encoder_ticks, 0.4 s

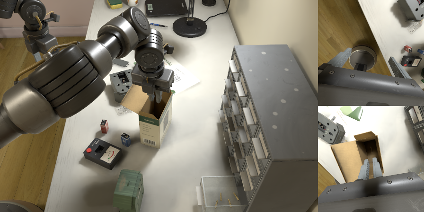R joints -50 146 39 75 -62 34 111, 630 -412 177, 16 5 -99, 30 -95 0, 12. L joints 138 -16 -138 81 -29 53 -163, 526 -45 189, 0 0 -100, 0 -100 0, 110. Torso joints 544. Camera 123 -819 826, 54 42 -73, 61 -79 0
1474,3709,2494,2907,1344,2434,3315,12,3618,1865,474,2972,1715,2656,195,110,544

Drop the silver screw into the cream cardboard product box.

1511,3720,2559,2831,1190,2470,3211,50,3617,1865,474,2972,1715,2654,195,110,545
